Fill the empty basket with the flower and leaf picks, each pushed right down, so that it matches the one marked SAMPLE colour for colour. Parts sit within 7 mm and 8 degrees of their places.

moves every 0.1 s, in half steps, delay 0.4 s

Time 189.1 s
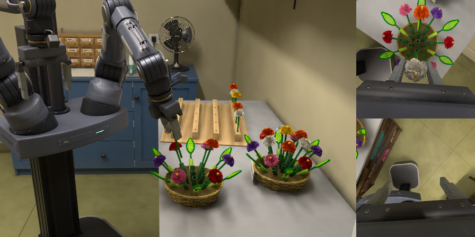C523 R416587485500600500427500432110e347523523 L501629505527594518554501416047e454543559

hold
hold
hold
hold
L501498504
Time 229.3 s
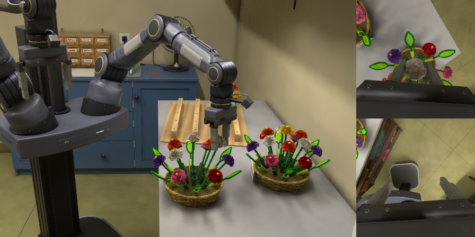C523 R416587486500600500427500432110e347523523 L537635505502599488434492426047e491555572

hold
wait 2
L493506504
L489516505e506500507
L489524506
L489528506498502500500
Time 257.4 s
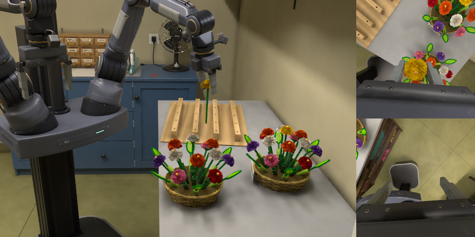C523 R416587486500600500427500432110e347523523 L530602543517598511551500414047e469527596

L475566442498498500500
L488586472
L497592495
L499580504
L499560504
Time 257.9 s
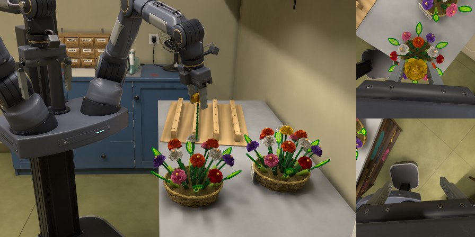C523 R416587485500600500427500432110e347523523 L520610517517598512553501415047e467536574

L501532504
L500508502
hold
L498498502
L498500502500498500500
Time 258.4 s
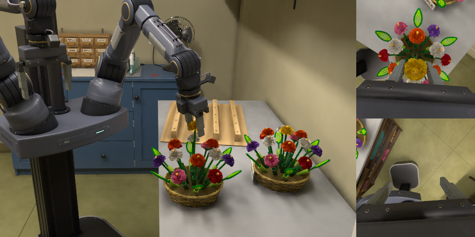C523 R416587486500600500427500432110e347523523 L519629516517598511553500415047e469540570

L500506502
L501516504
L501524504
L498530502
L498534502
L499534504
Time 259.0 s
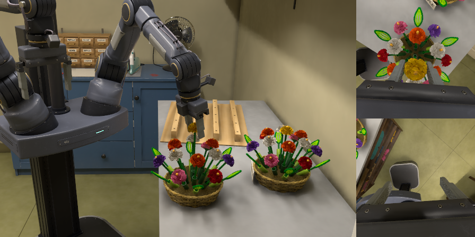C523 R416587486500600500427500432110e347523523 L519630516517598511554500416047e469541569

L501530504
L500524502
L498514502
hold
hold
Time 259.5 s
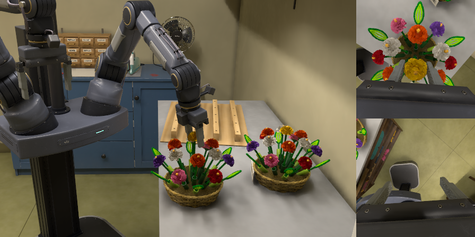C523 R416587486500600500427500432110e347523523 L519638516517598511554500416047e470543567

L498506502500500500500
hold
L498506502500500500515
hold
hold
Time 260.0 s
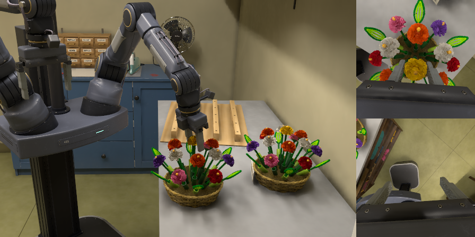C523 R416587486500600500427500432110e347523523 L520641516518598511554500416047e471544566

hold
hold
hold
hold
hold
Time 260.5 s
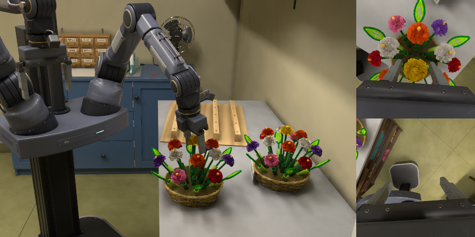C523 R416587485500600500427500432110e347523523 L520642516518598512554500416062e471545565

hold
hold
L501498504
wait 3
L496478501
L490454500
L482426502498500500500
L476414511498500502500
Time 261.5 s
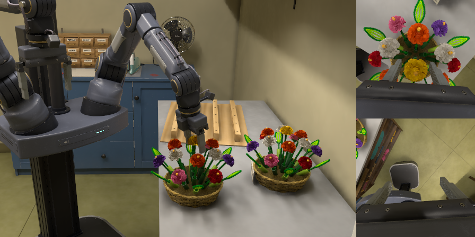C523 R416587486500600500427500432110e347523523 L520641516518598512554500416062e471544566

L469416535497500505500
L462428562495500507500
L458438581496500509500
L457452585496500509500
L458458589496498509500
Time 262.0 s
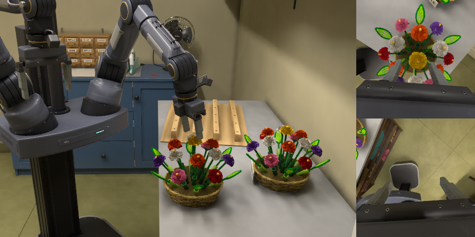C523 R416587486500600500427500432110e347523523 L516627517517598511554500416062e467538571

L462462586495498507500
L469472572497500505500
L477480554
L486488530500500502500
hold
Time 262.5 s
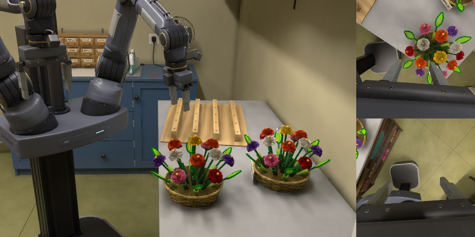C523 R416587486500600500427500432110e347523523 L505612537510599506554500416062e462524596

hold
hold
hold
hold
hold
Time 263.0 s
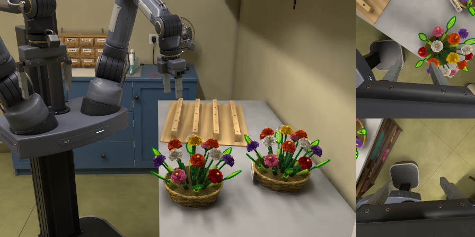C523 R416587486500600500427500432110e347523523 L500607548508600504554499416062e460521610

hold
hold
hold
hold
hold
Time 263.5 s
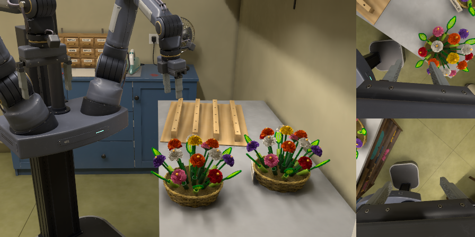C523 R416587486500600500427500432110e347523523 L500607548507600504554500416062e460521610

hold
hold
hold
hold
hold
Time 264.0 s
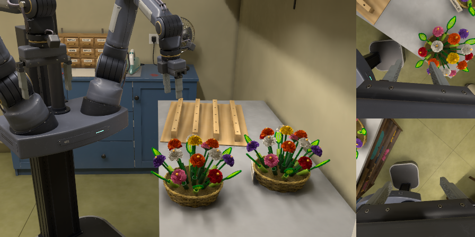C523 R416587486500600500427500432110e347523523 L500607548507600504554500416062e460521610

done
